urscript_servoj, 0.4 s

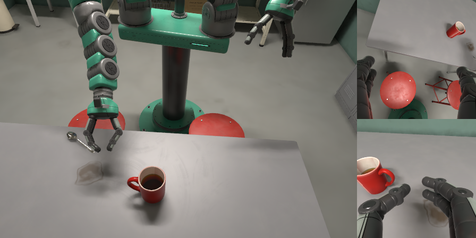R joints -34 14 36 23 -17 -8 42, 843 -72 126, 85 25 -46, 30 -95 4, 18, tips 0 -18 146, 12 17 146, -12 17 146. L joints 36 -2 12 34 9 9 62, 487 380 320, 62 -11 -78, 21 -93 29, 126, tips 0 75 145, 12 -74 147, -12 -74 147. Camera 1205 196 717, -66 -8 -75, -18 98 5
servoj([-0.5997, 0.2386, 0.6282, 0.4073, -0.2933, -0.1348, 0.7392]) # right
rq_move(218) # right
set_thumb([0.000, -0.018, 0.146]) # right
set_index([0.012, 0.017, 0.146]) # right
set_middle([-0.012, 0.017, 0.146]) # right
servoj([0.6354, -0.0402, 0.2143, 0.5852, 0.1489, 0.1536, 1.0849]) # left
rq_move(0) # left
set_thumb([0.000, 0.075, 0.145]) # left
set_index([0.012, -0.074, 0.147]) # left
set_middle([-0.012, -0.074, 0.147]) # left

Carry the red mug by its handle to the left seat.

servoj([-0.6114, 0.3028, 0.5312, 0.4185, -0.5195, -0.2280, 1.2781]) # right
rq_move(217) # right
set_index([0.012, 0.017, 0.147]) # right
set_middle([-0.012, 0.017, 0.147]) # right
